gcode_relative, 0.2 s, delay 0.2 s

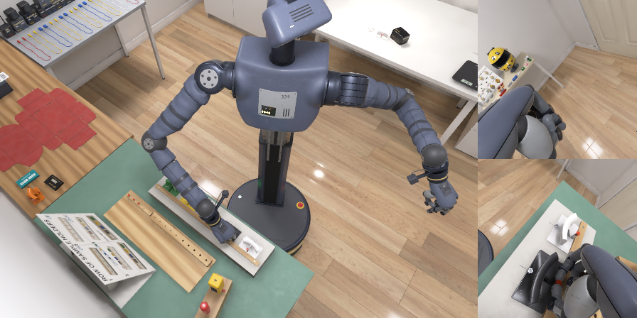R 397 -154 65, -13 -14 -98, 48 86 -19, 0, tips 18 36 106, 19 56 108, 7 44 69, -10 41 61, -22 40 55. L 302 566 343, 0 0 -100, -75 -67 0, 0, tips 21 -44 80, 18 -47 124, 6 -44 74, -10 -40 66, -22 -38 60. Base. Camera 897 37 1444, -53 -12 -84, -17 98 -3

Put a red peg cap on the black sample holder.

T1 G91 G1 X-0.3 Y1.7 Z-0.7 A4.2 B-2.2 C0.2 S0.0
